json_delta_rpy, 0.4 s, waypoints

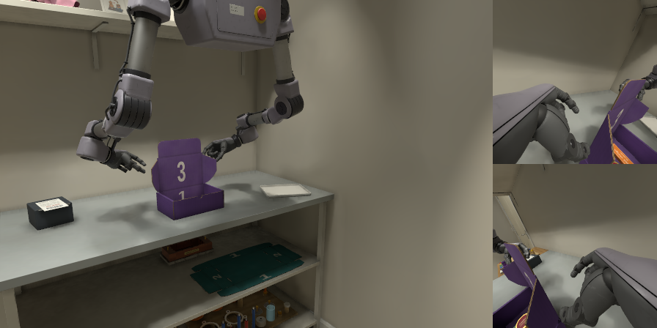R 369 -171 179, -24 75 -61, 93 36 7, 35, tips 15 12 124, 24 80 125, 5 44 74, -11 40 66, -27 38 59. L 369 154 179, -25 -75 -61, -93 37 -7, 36, tips 15 -12 124, 24 -81 126, 5 -44 74, -11 -40 66, -27 -38 60. Base. Camera -854 649 461, 75 -63 -21, -64 -76 0

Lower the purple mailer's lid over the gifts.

{"right": {"position": {"x": -13.0, "y": 19.4, "z": -4.4}, "rotation": {"roll": 1.3, "pitch": 3.3, "yaw": -1.3}, "thumb": {"thumb_x": 0.3, "thumb_y": -0.5, "thumb_z": 0.0}, "index": {"index_x": -0.2, "index_y": 0.2, "index_z": 0.0}, "middle": {"middle_x": 0.0, "middle_y": 0.0, "middle_z": 0.3}, "ring": {"ring_x": 0.0, "ring_y": -0.2, "ring_z": 0.0}, "little": {"little_x": 0.0, "little_y": 0.0, "little_z": -0.4}}, "left": {"position": {"x": -13.3, "y": -19.2, "z": -5.3}, "rotation": {"roll": -0.8, "pitch": 3.1, "yaw": 1.3}, "thumb": {"thumb_x": 0.6, "thumb_y": -0.3, "thumb_z": 0.0}, "index": {"index_x": 0.3, "index_y": -0.2, "index_z": 0.0}, "middle": {"middle_x": 0.0, "middle_y": 0.1, "middle_z": -0.2}, "ring": {"ring_x": -0.1, "ring_y": 0.0, "ring_z": -0.3}, "little": {"little_x": -0.3, "little_y": -0.1, "little_z": -0.4}}, "base": {"forward": 0.1, "left": 0.1, "turn_left": 0.0}}
